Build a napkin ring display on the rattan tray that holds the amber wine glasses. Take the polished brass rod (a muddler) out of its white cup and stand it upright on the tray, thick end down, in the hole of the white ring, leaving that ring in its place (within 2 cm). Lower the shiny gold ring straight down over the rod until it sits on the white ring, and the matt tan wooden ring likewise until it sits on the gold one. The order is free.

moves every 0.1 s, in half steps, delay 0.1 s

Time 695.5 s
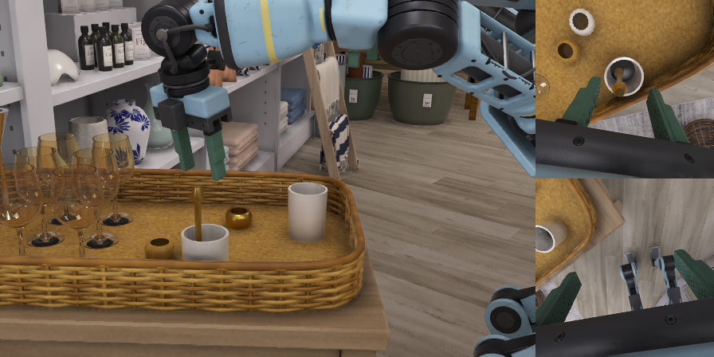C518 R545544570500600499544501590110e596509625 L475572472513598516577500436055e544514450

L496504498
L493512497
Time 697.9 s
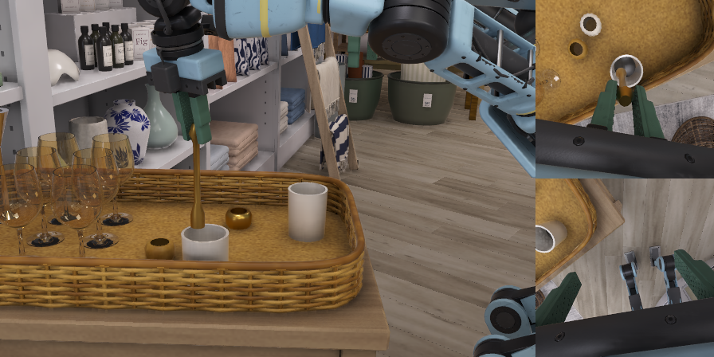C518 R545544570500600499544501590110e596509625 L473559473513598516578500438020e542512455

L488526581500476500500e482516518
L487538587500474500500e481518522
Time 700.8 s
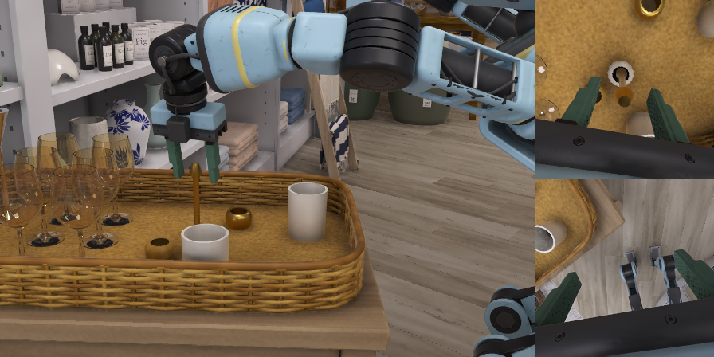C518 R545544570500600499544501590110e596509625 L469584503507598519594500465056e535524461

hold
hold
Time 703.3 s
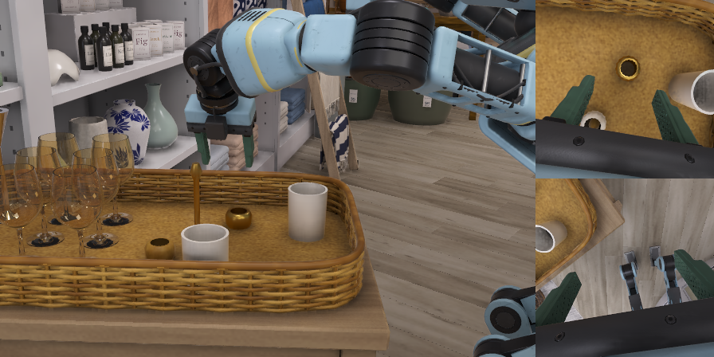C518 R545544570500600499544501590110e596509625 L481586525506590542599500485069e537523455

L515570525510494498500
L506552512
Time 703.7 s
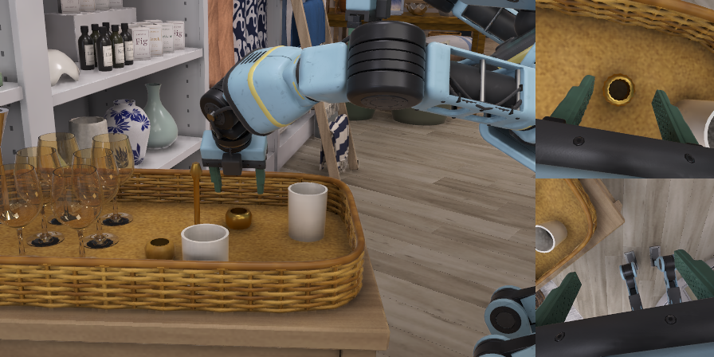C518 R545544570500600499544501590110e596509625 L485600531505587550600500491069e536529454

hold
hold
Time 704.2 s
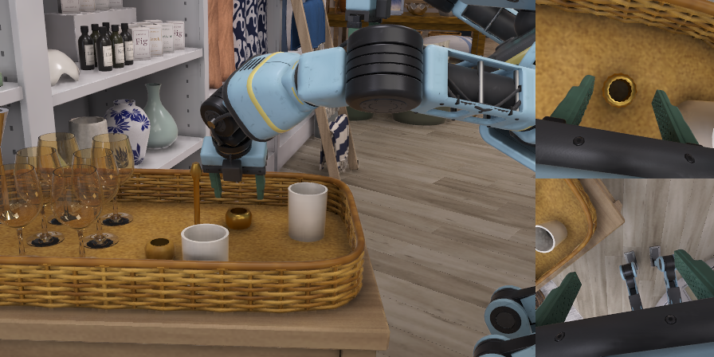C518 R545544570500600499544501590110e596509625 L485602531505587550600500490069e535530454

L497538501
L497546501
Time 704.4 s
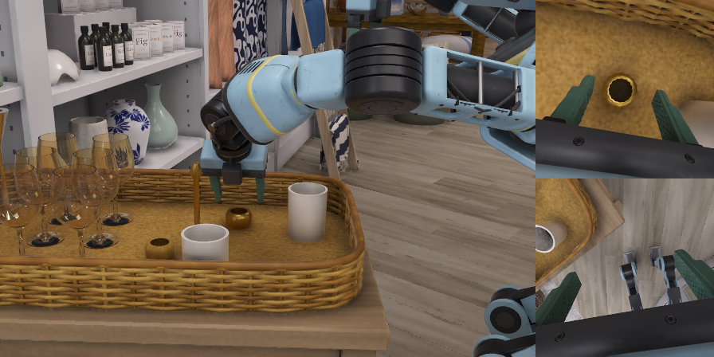C518 R545544570500600499544501590110e596509625 L485604531505587550600500490069e535531455

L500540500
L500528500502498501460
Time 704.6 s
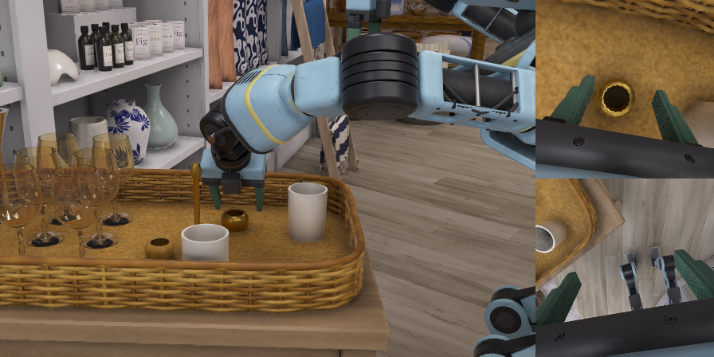C518 R545544570500600499544501590110e596509625 L484609531505587549600500490069e534533456

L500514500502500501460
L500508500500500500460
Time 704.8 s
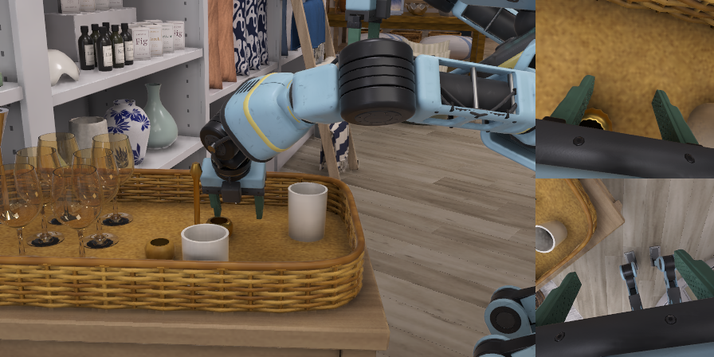C518 R545544570500600499544501590110e596509625 L484612531505587550600500490069e534535456

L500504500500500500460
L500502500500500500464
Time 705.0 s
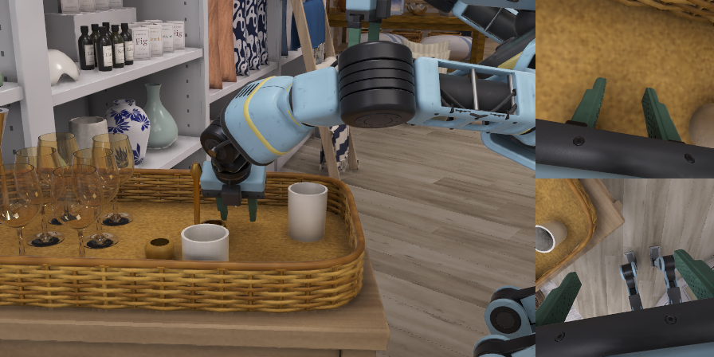C518 R545544570500600499544501590110e596509625 L484614531505586550600500491037e534535456

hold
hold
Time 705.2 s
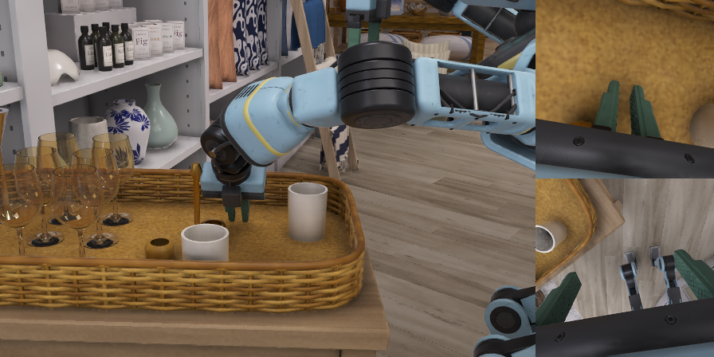C518 R545544570500600499544501590110e596509625 L485614531505586550600500491015e534536456

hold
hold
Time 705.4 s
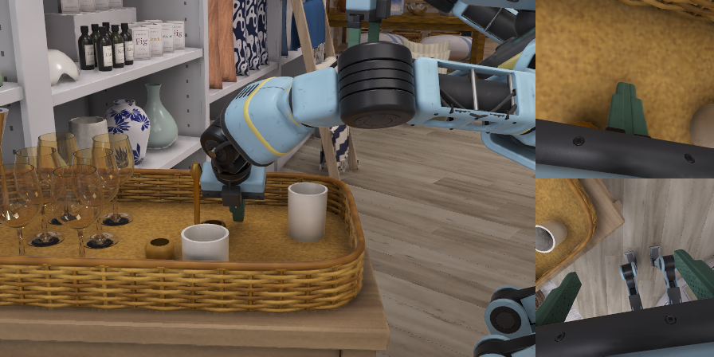C518 R545544570500600499544501590110e596509625 L484614531505586550600500491000e533535456

L500494500496500500540
L501490498488502501540
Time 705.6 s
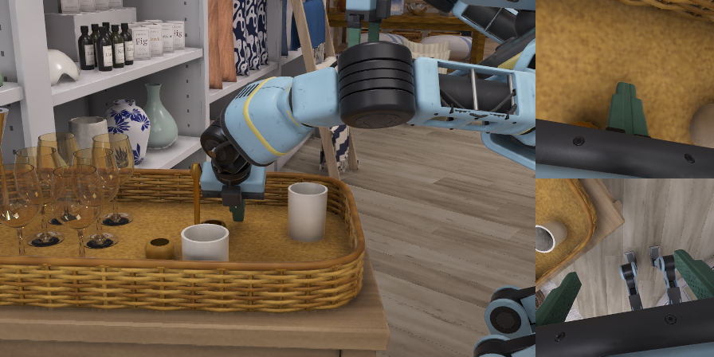C518 R545544570500600499544501590110e596509625 L484614531505587550600500491000e533535456

L501482498479504503540
L498476495471504504540
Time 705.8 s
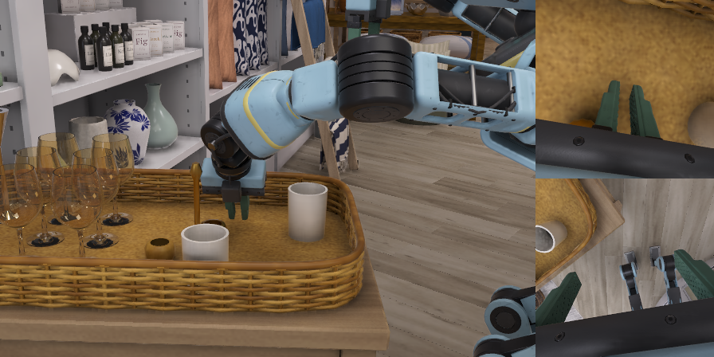C518 R545544570500600499544501590110e596509625 L485612531505589545599500490021e533534457

L493474488467504504540
L489476481464506505500e495476538
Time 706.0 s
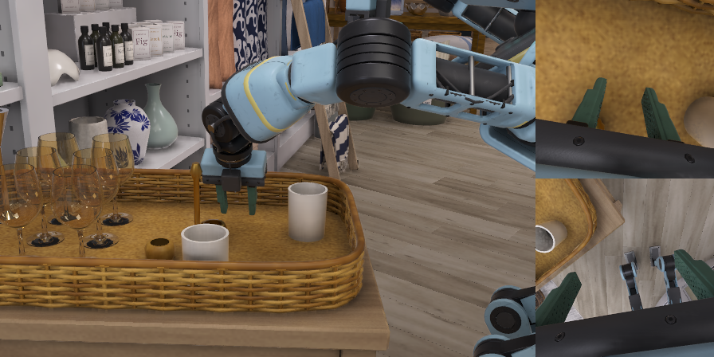C518 R545544570500600499544501590110e596509625 L484609530504594534599500488050e533529461

L485482475462508506500e493498528
L480488468463510507500e491504529
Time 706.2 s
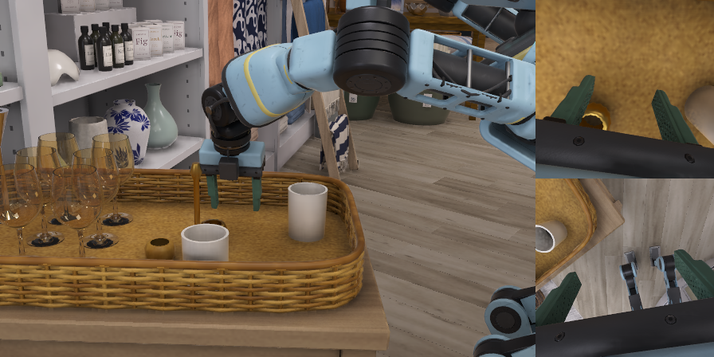C518 R545544570500600499544501590110e596509625 L483607528503598521599500486068e533526465

L473492463466510506500e492512523
L471494459465510508500e490518522
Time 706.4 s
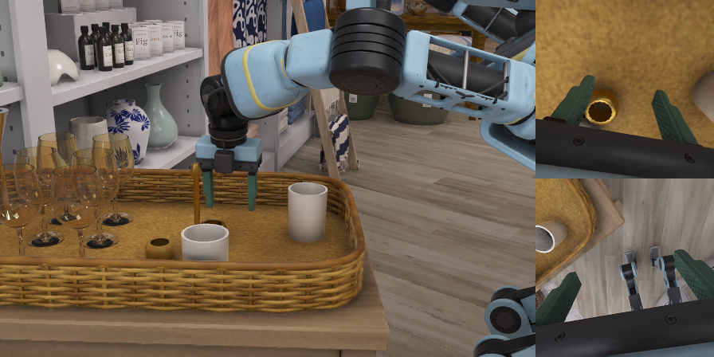C518 R545544570500600499544501590110e596509625 L480605524501600507598500482068e532526468

L473498458465510508500e492514523
L475496464470510508500e492510523
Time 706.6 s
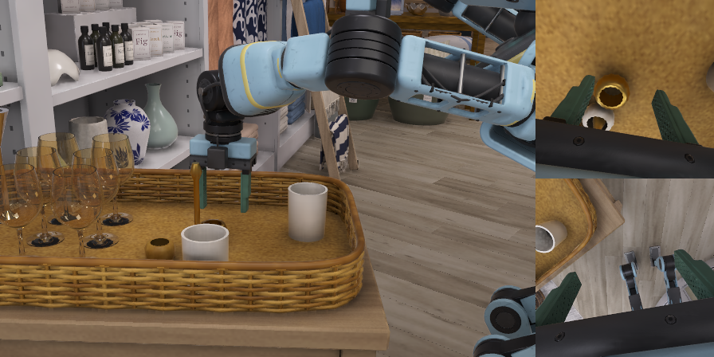C518 R545544570500600499544501590110e596509625 L477605520498600494598500478068e531528470

L482498474480508506500e497506512
L490500484488504503500e497508507
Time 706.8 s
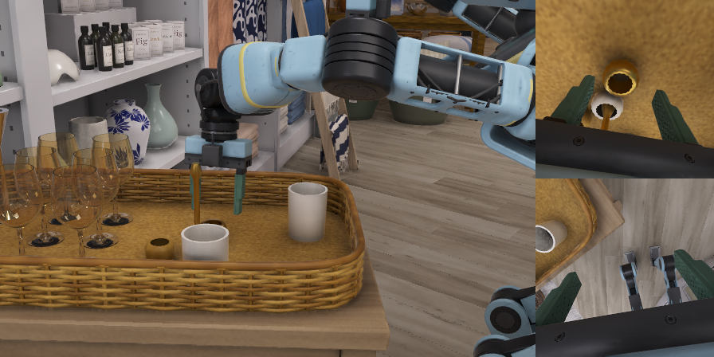C518 R545544570500600499544501590110e596509625 L475604516496599484597500475068e530529473

L495500491493502501500e498506504
hold
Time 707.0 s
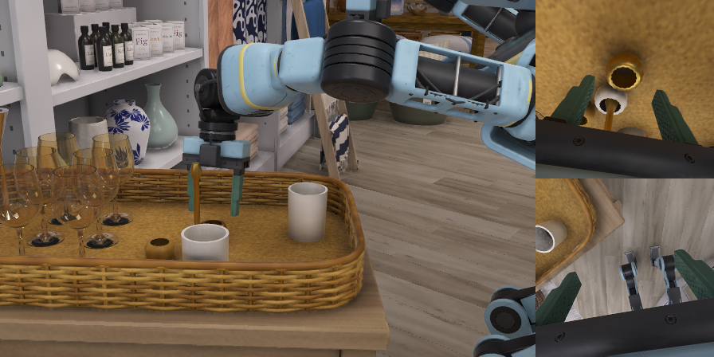C518 R545544570500600499544501590110e596509625 L474604515495598480596500474068e530530473

hold
hold
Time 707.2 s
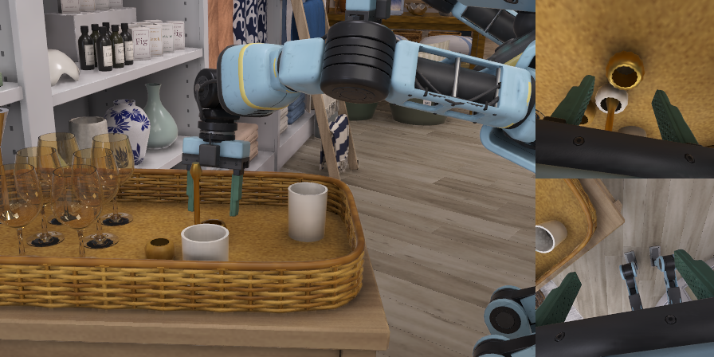C518 R545544570500600499544501590110e596509625 L474604515494598480596500473068e530531474

L500508500
L498518499
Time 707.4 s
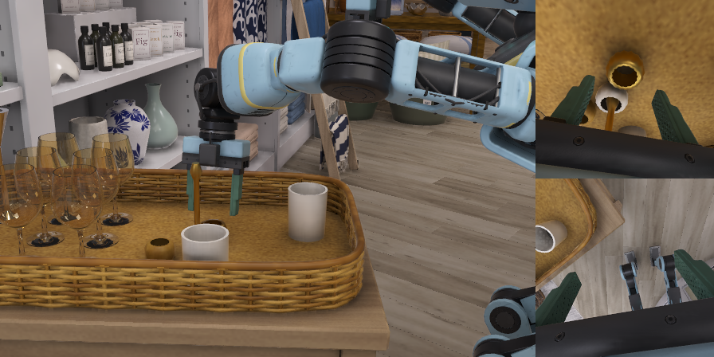C518 R545544570500600499544501590110e596509625 L474604515494598480596500473068e530530474

L498530499
L498536499
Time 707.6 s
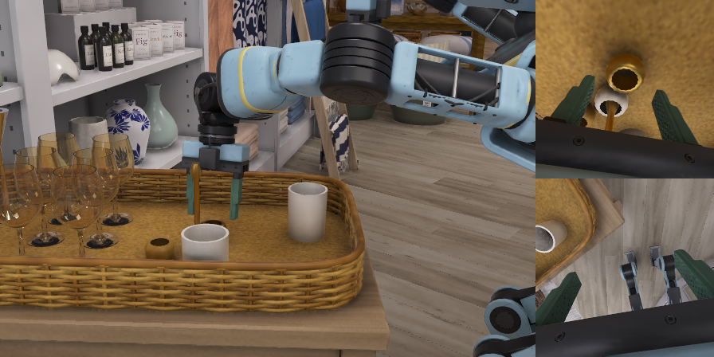C518 R545544570500600499544501590110e596509625 L474607514495598480596500473068e530531474

L498532499
L500522500500500500495
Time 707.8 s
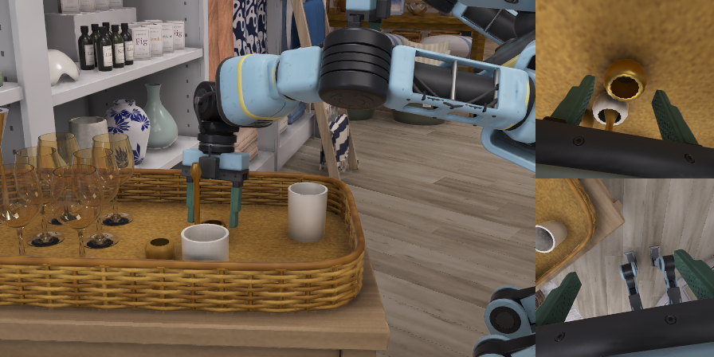C518 R545544570500600499544501590110e596509625 L474611514495598480596500473068e529533474

L500512500
L500506500500500500495
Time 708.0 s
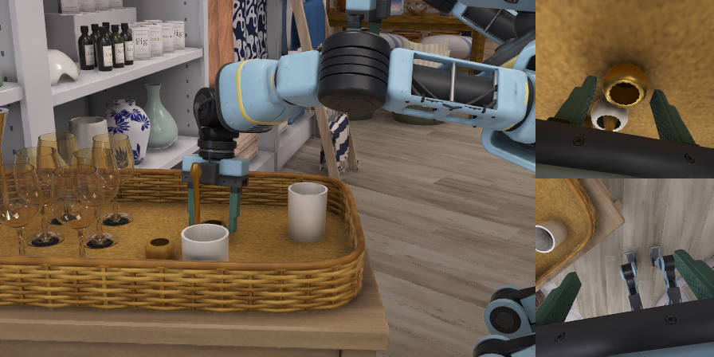C518 R545544570500600499544501590110e596509625 L474613514495598480596500473063e529534475

hold
L500500500500500500495
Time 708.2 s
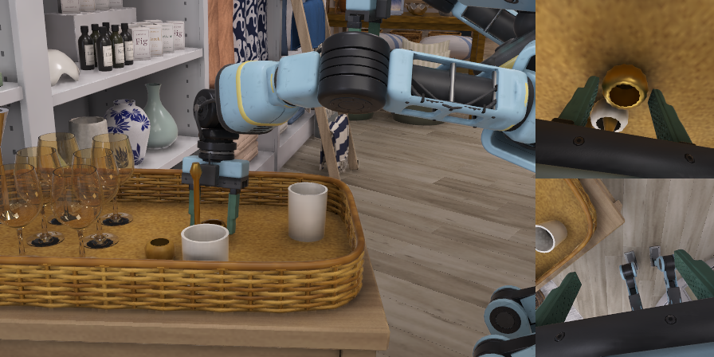C518 R545544570500600499544501590110e596509625 L474613514495598480596500473059e529535475

hold
L500500500500500500495
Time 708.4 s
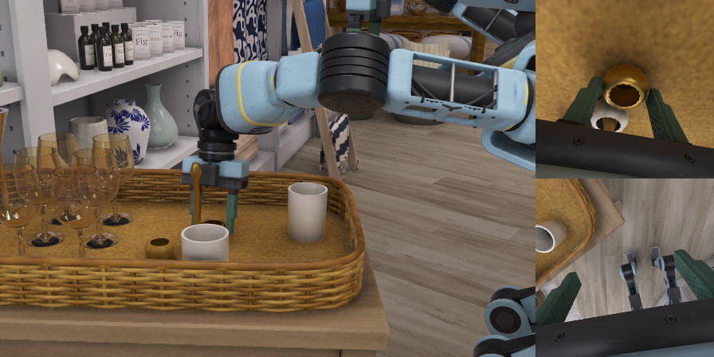C518 R545544570500600499544501590110e596509625 L474613514495598480596500473054e529535475

hold
L500500500500500500495
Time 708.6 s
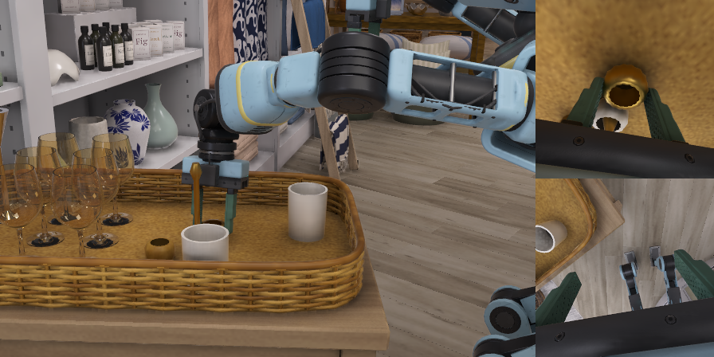C518 R545544570500600499544501590110e596509625 L474613514495598480596500473049e529535475

hold
L500500500500500500495
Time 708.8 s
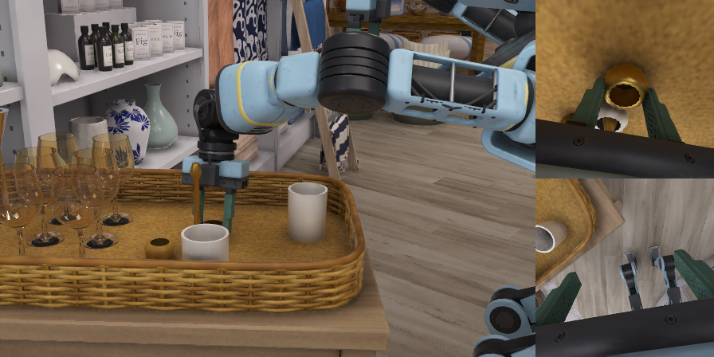C518 R545544570500600499544501590110e596509625 L474613514495598480596500473044e529535475

hold
L500500500500500500495
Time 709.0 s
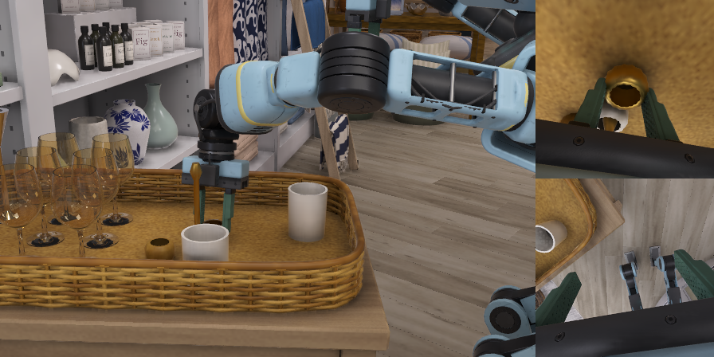C518 R545544570500600499544501590110e596509625 L474613514495598480596500473041e529535475

L501494503
L506486507500498500495
L515484520500496500500e500498500
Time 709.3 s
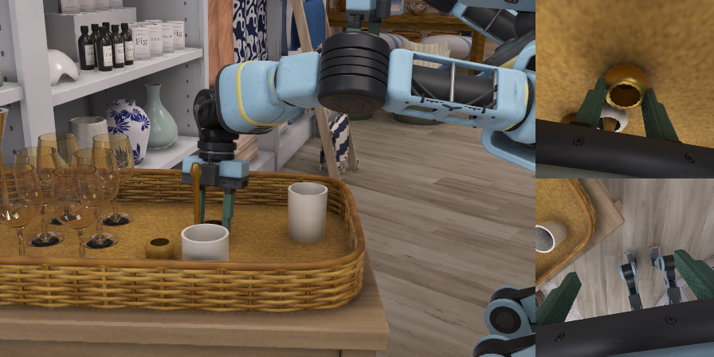C518 R545544570500600499544501590110e596509625 L474613514495598480596500473040e529534475

L525488536500494500500e497504505
L533494547500492500500e497502516
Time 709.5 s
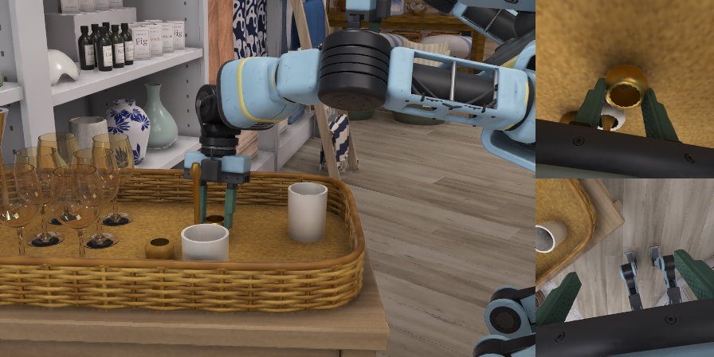C518 R545544570500600499544501590110e596509625 L474612515495598480597500474040e529534475

L538500551500492500500e498508519
L533506542500492500500e496516514
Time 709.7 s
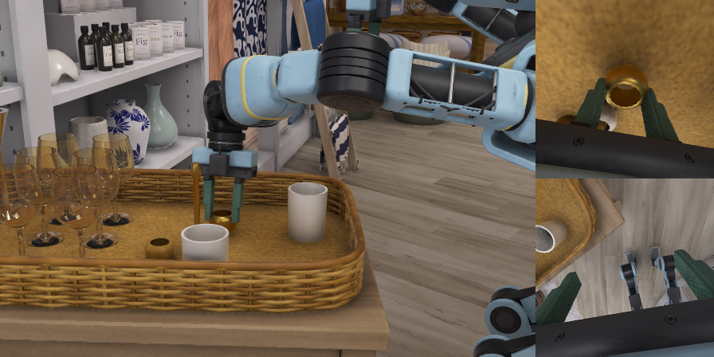C518 R545544570500600499544501590110e596509625 L477611520495598480597500477040e528534477

L522512528500494500500e496514514
L510514516e499508506
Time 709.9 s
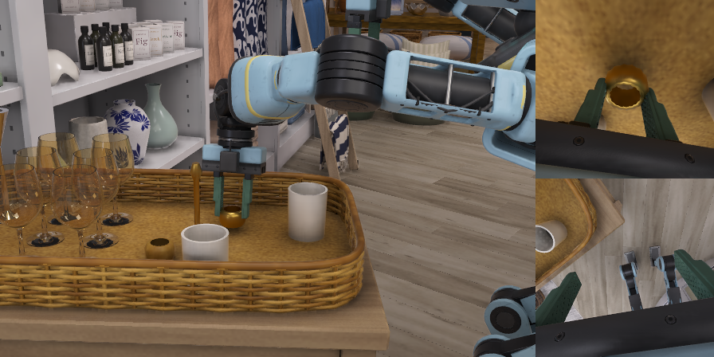C518 R545544570500600499544501590110e596509625 L482611526496598479598500480040e528536478

L503512508500500500528e499510502
L502510501e499506502
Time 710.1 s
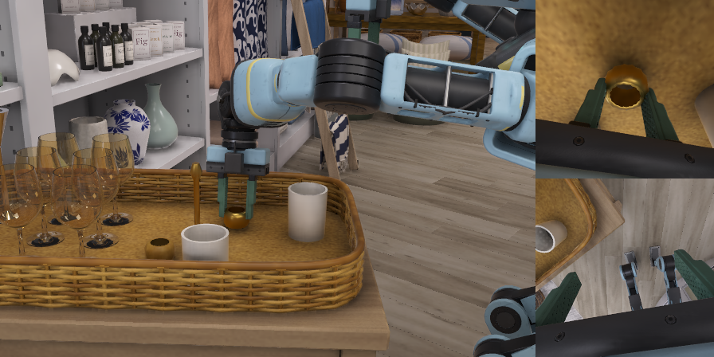C518 R545544570500600499544501590110e596509625 L483612528496598479598500482040e528537479

hold
hold
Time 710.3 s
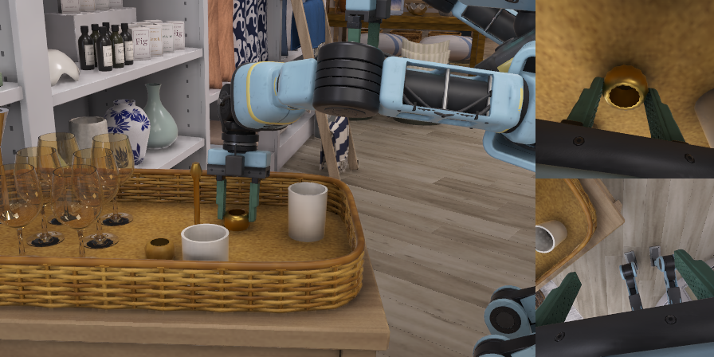C518 R545544570500600499544501590110e596509625 L484614529496598479598500482056e528538479

hold
hold
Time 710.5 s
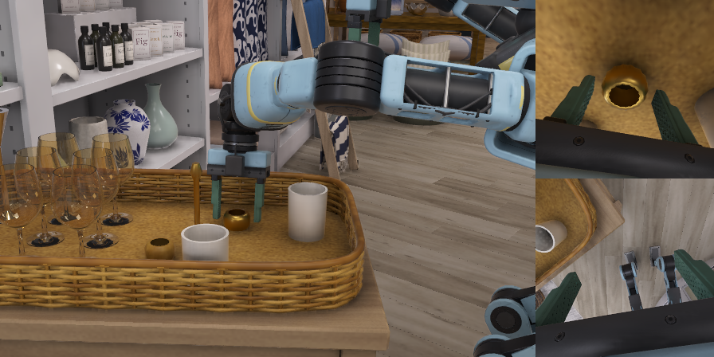C518 R545544570500600499544501590110e596509625 L484613528496598479598500482068e528538480

hold
hold
L500498500507498499500
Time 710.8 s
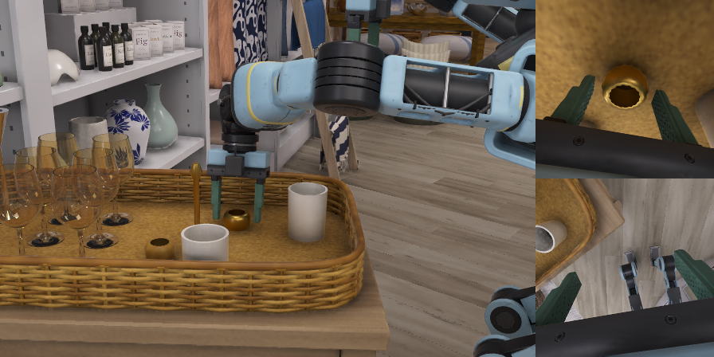C518 R545544570500600499544501590110e596509625 L484614528496598479598500482068e528538480

L500496500514498498500
L499496502524496496500
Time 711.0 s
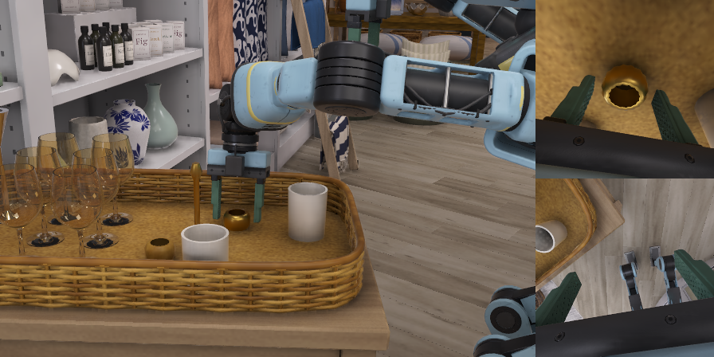C518 R545544570500600499544501590110e596509625 L484614528496598481598500482068e528538479

L501494503531496495500
L501492503534496494500
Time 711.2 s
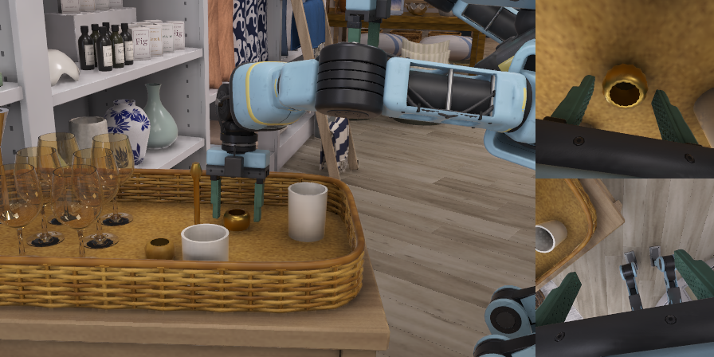C518 R545544570500600499544501590110e596509625 L483613529498599489599500483068e528538475

L500490504537496493500
L500492504538494494500
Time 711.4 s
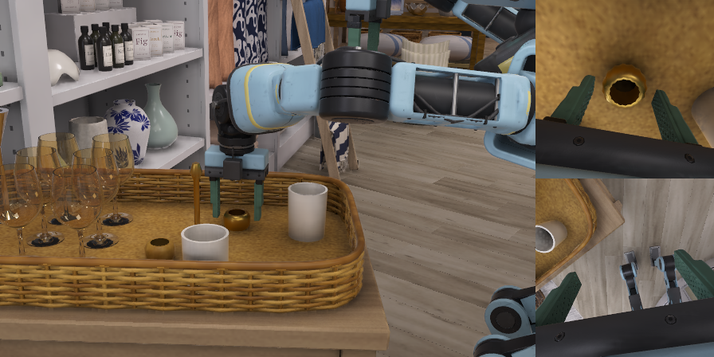C518 R545544570500600499544501590110e596509625 L484613529499600499599500484068e529539469

L501492503538494494500
L501492503538496494500
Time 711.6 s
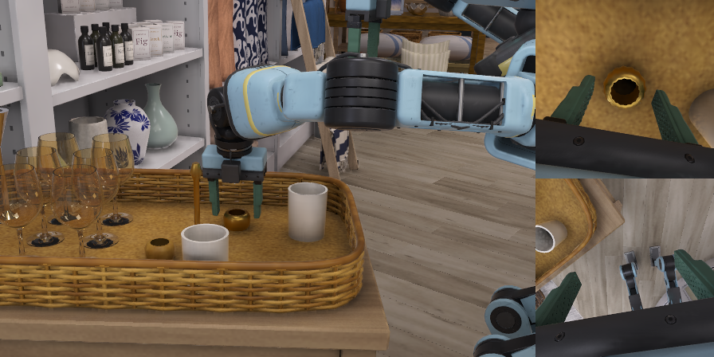C518 R545544570500600499544501590110e596509625 L484611529502599516599500487068e530541463

L501490503536496495500
L501494503526496497500
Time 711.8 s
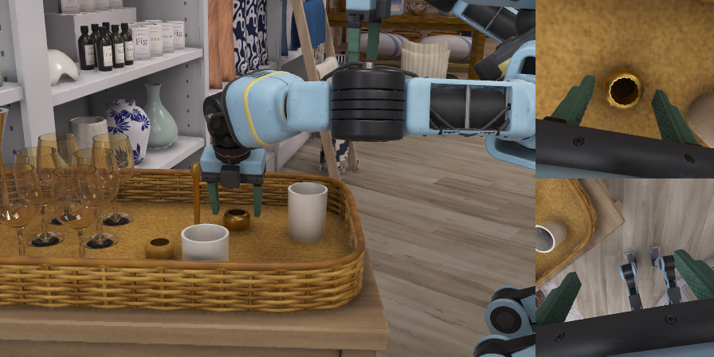C518 R545544570500600499544501590110e596509625 L484610530503595530599500489068e532543457

L499494502516498499500
L500498500509498500500
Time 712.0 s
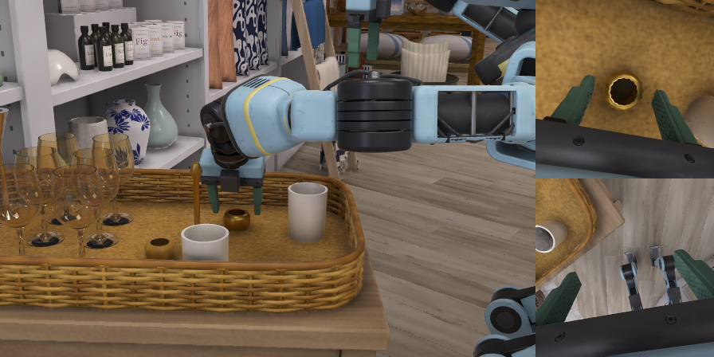C518 R545544570500600499544501590110e596509625 L484610530504591540600500490068e533545453

hold
L500500500500500500500
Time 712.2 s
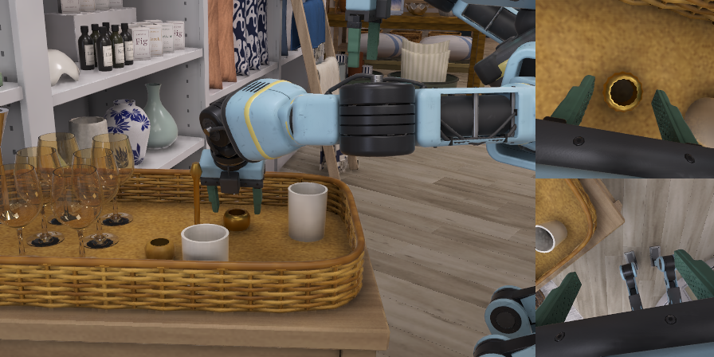C518 R545544570500600499544501590110e596509625 L484609530504590544600500491068e534545452

hold
L500502500
